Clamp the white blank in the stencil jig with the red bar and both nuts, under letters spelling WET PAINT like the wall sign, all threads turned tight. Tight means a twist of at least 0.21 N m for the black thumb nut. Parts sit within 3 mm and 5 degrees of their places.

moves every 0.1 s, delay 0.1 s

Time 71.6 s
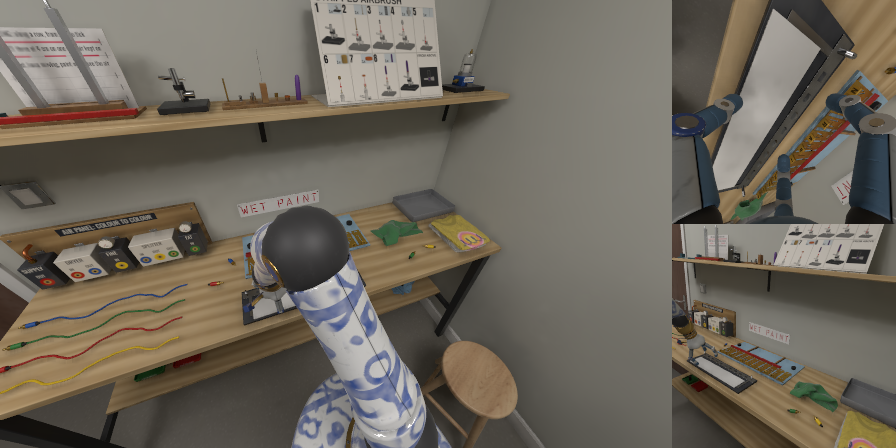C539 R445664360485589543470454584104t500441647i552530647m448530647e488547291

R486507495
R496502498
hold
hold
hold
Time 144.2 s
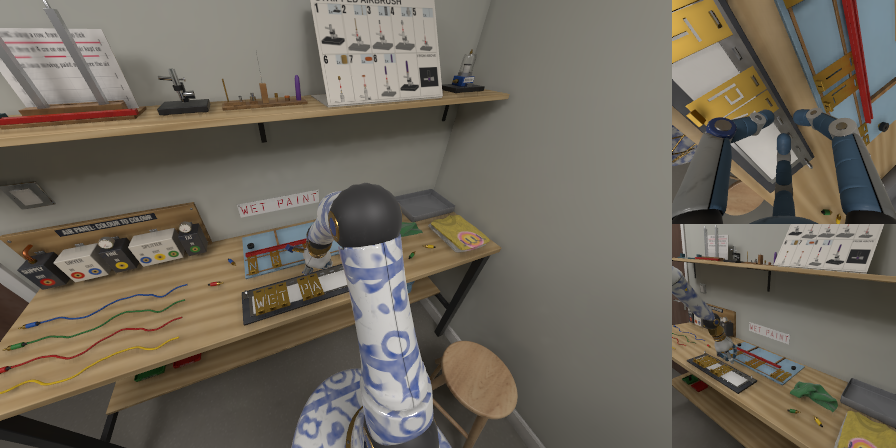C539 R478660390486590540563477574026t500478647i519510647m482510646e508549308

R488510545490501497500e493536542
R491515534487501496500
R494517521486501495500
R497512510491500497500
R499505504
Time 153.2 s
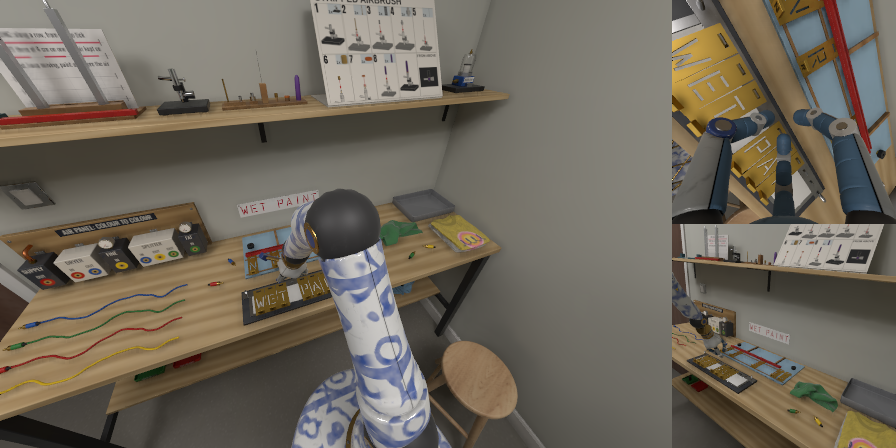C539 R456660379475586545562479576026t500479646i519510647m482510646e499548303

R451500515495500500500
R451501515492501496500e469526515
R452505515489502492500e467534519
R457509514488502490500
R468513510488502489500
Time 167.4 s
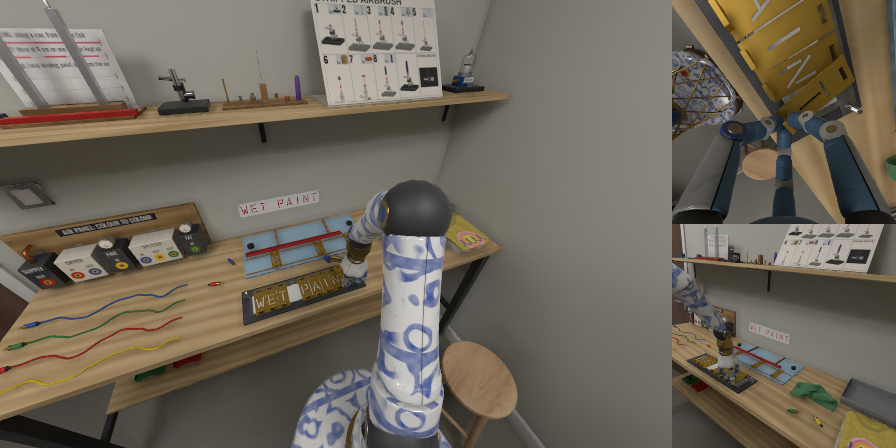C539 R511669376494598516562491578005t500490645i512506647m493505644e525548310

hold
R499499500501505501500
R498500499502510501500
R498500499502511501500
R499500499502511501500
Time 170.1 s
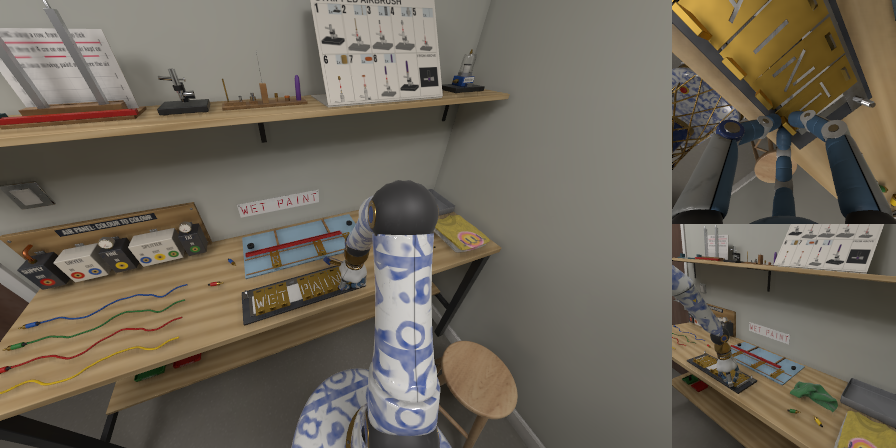C539 R511673376496598520574489567010t500488646i513507647m491505645e522549312

Rt500494501i504503500m493504502
Rt500496501i502502500
hold
hold
R500494500
R500488500500499500500t500497500i502501500m497502500
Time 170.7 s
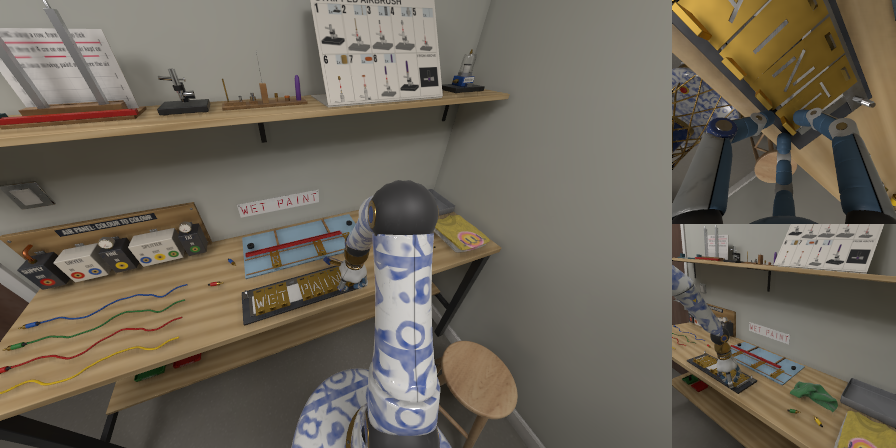C539 R511673376496598520574489567025t500479647i518510647m483510647e522549312

R499482500501492499500t500492500i507504500m492504500
R497479501502485498500t500487500i511506500m489507500
R491478504503482498500t500490500
R484479506503481498500
R478483508503481497500
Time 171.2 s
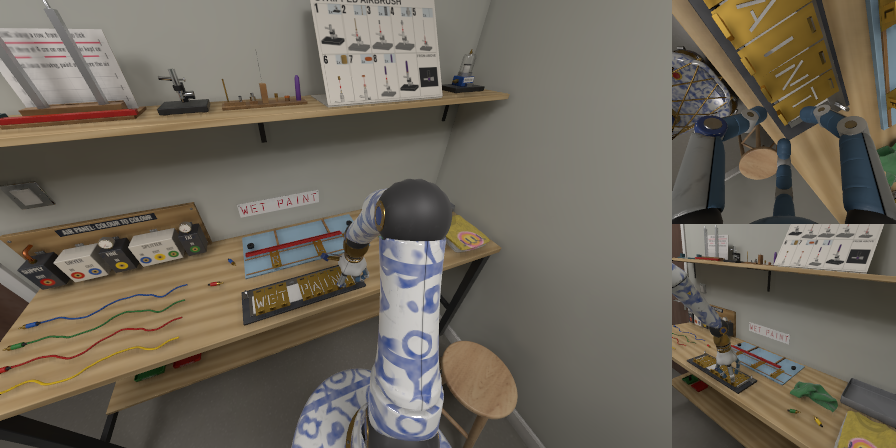C539 R509664377494597522560485579047t500468647i527515647m473516647e523546306

R474488510503482497500m499500500
R472493512503482497500
R472496512503482497500
R471499511504482497500
R471500511504482497500
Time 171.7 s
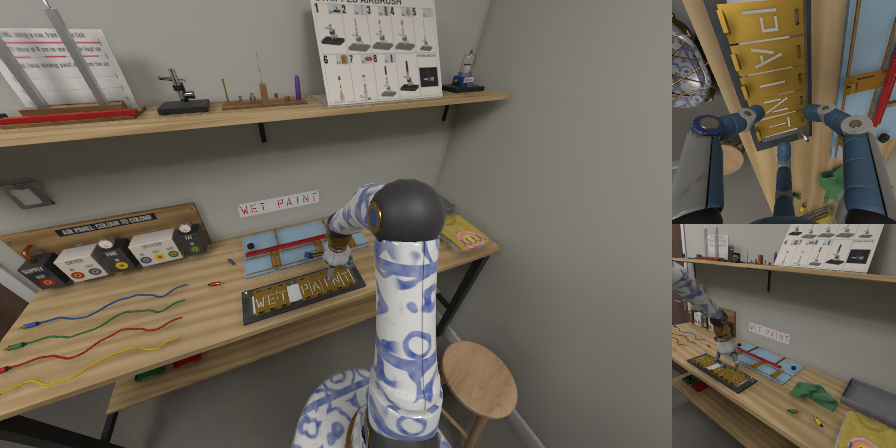C539 R496658381492597525531478593051t500466647i529517647m471517647e520546306

R472500511504482497500
R474499511504482497500
R476500509504482496500
R479500508504482496500
R483500507504482496500
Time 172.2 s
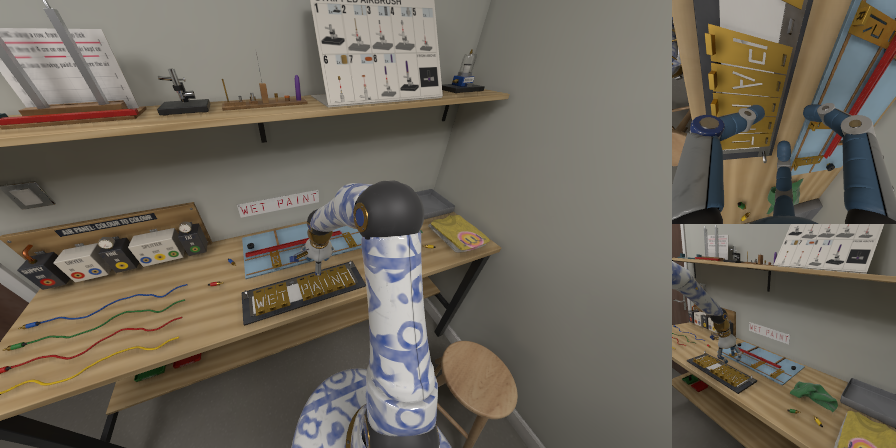C539 R481657388490595529496471596052t500466647i529517647m471517647e516550311

R487499505504483497500
R492499503503490498500
hold
hold
hold
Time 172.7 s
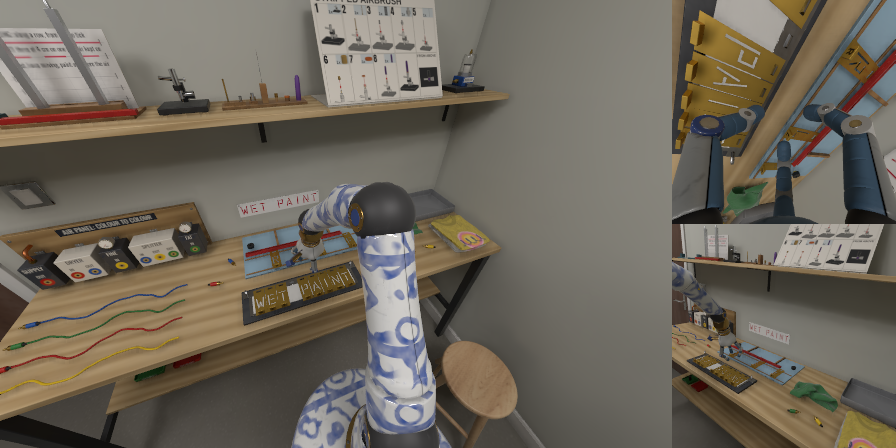C539 R473657391488594532469466589052t500466647i529517647m471517647e515551314

B502500500
B507501500
B514501500
B521502500
B528502500
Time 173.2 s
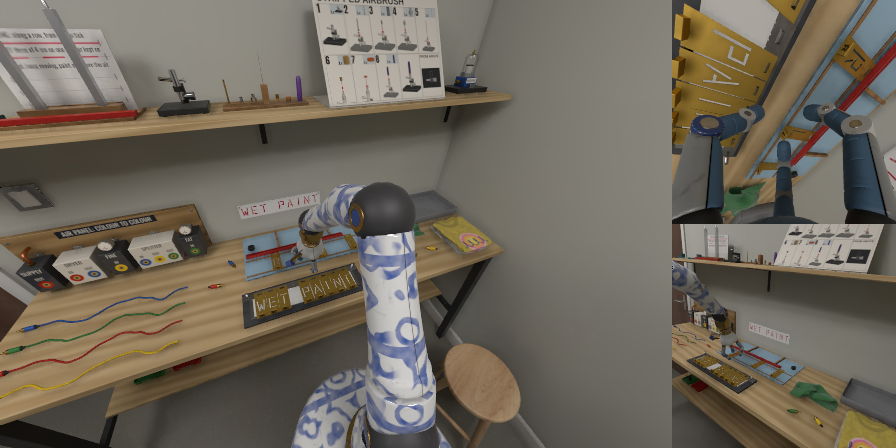C539 R473657391488594532470466589052t500466647i529517647m471517647e516551313

B533503500
B537503500
B540504500
B541504500
B541504500
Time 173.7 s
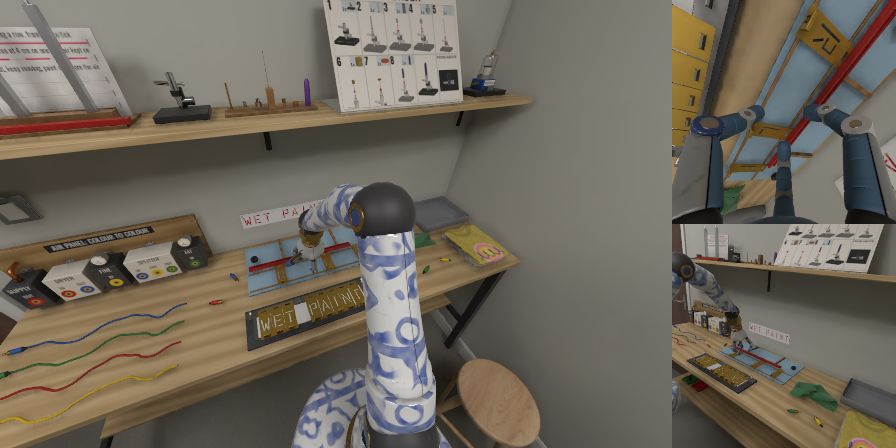C539 R473657391488594532470466589052t500466647i529517647m471517647e515551314

B539503499
B536503499
B532503500
B526503500
B520502500
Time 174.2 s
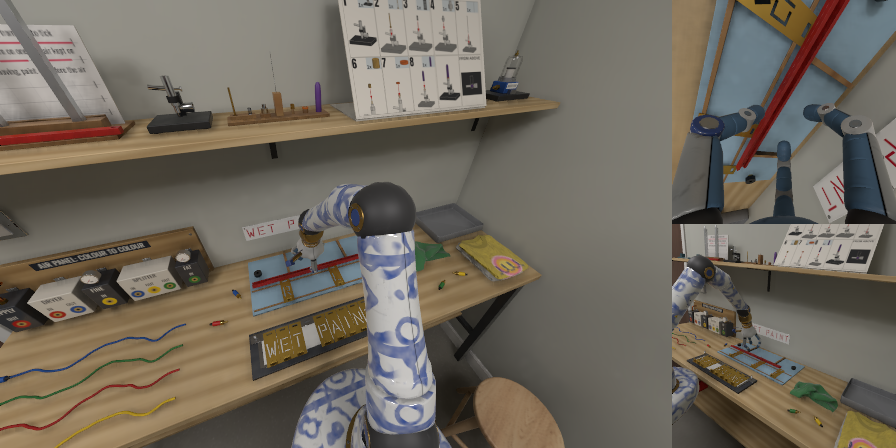C539 R473657390488594532470466589052t500466647i529517647m471517647e515551313

B513501500
hold
hold
hold
hold
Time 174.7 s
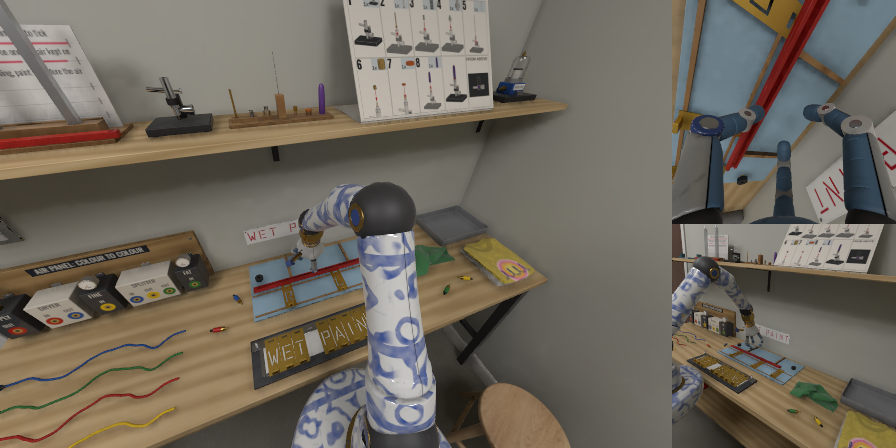C539 R473657391488594532470466589052t500466647i529517647m471517647e515551314

hold
hold
R499503502494500498500
R498507505487500495500
R497511506484500494500
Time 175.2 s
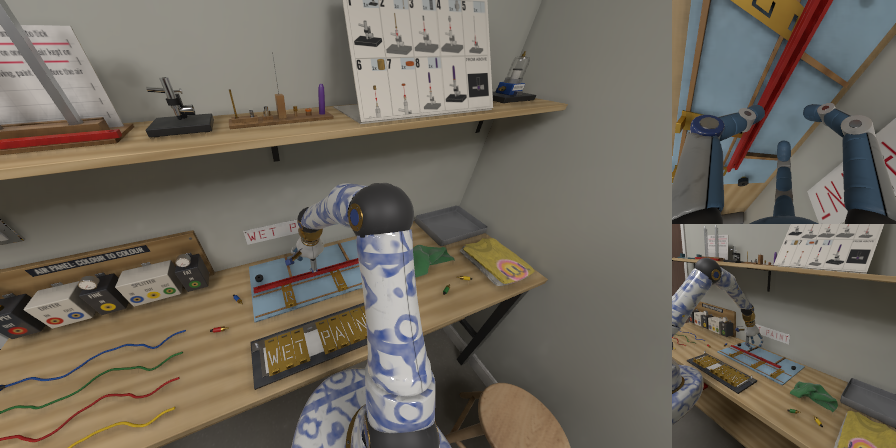C539 R473658391489595528469470590052t500466647i529517647m471517647e515552316

R498513504484500494500
R498514503484499494500
R499515503484499494500
R499513503484500493500
R499510502485500494500
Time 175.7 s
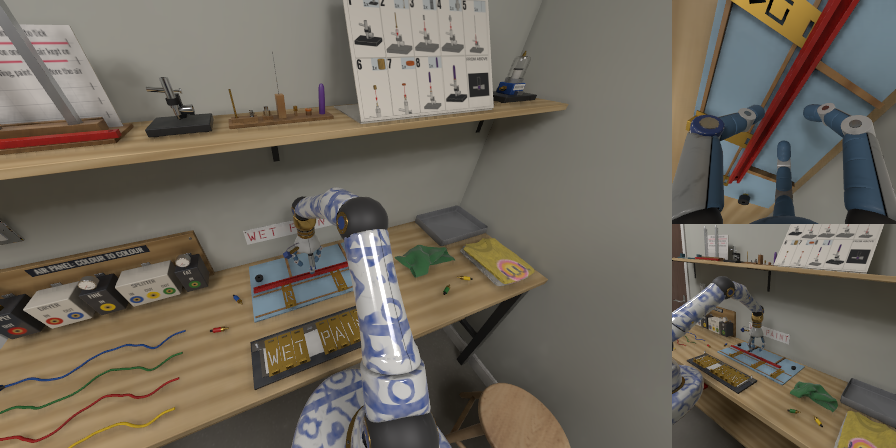C539 R473666392501600495467506594052t500466647i529517647m471517647e511568330

R499506501491500496500
R500503500
hold
hold
hold
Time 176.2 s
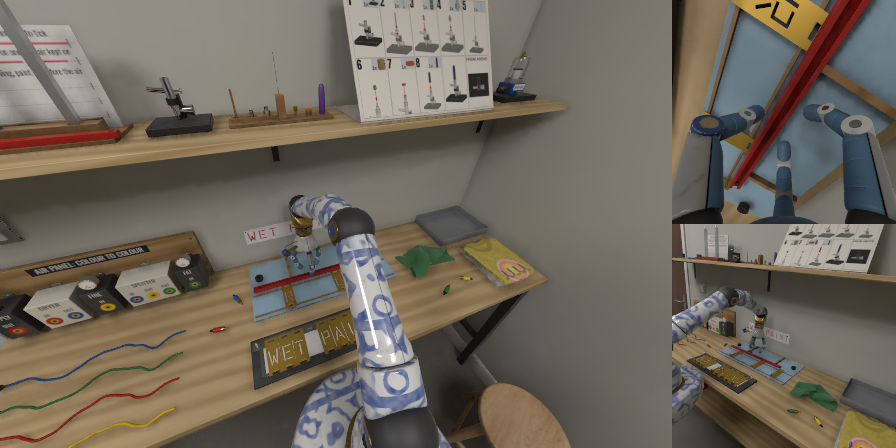C539 R473668392506598483468518593052t500466647i529517647m471517647e506578336

hold
hold
R501504500502500501500
R502509499504499502500
R502512499
R501512499
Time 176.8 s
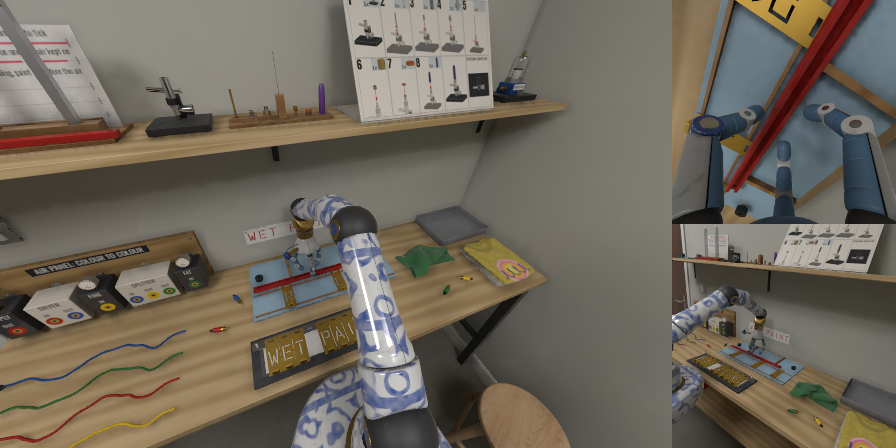C539 R473671392504599487467514593052t500466647i529517647m471517647e507576336

R500511499
R500507500
R500503500
hold
Rt500503500i497499500m502499500
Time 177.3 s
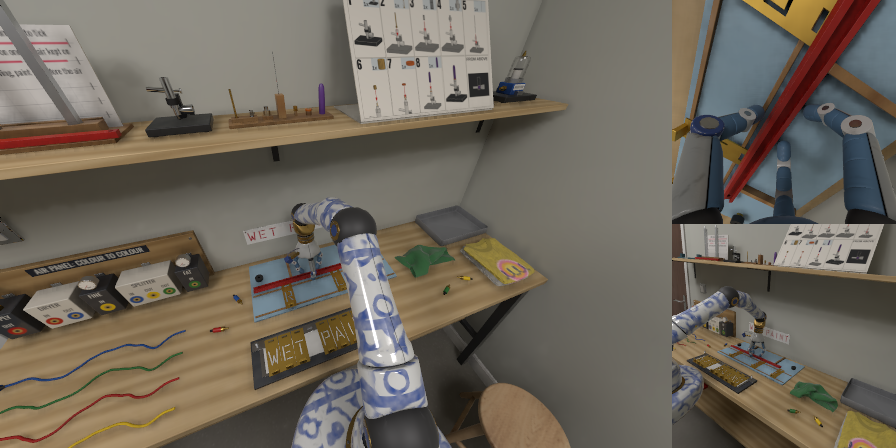C539 R473675392504599487466514593052t500466647i529517647m471517647e507578337

Rt500505500i496498500m504497500
R500500500t500505500i496498500
Rt500505500i496498500m504498500
Rt500505500i496498500m505498500
Rt500505500i496498500m505498500
Rt500501500i496497500m504497500
